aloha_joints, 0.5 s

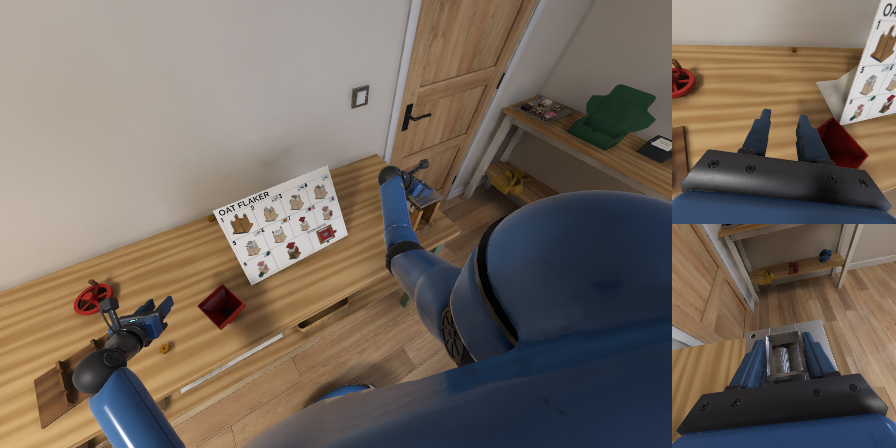R joints 30 36 57 -50 -68 -112, 570 -678 188, 1 -82 -57, -100 -2 1, 51. L joints 17 -4 114 31 -64 144, 564 252 185, 78 -25 -58, -30 -95 0, 37. Torso joints 803. Base. Camera 98 -38 864, 55 -30 -78, -48 -88 0
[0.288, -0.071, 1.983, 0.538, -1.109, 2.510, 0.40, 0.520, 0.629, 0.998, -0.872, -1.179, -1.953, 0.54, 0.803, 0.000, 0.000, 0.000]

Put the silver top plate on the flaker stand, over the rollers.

[0.290, -0.072, 1.983, 0.540, -1.109, 2.508, 0.40, 0.516, 0.635, 0.937, -0.893, -1.147, -1.903, 0.45, 0.803, 0.000, 0.000, 0.000]
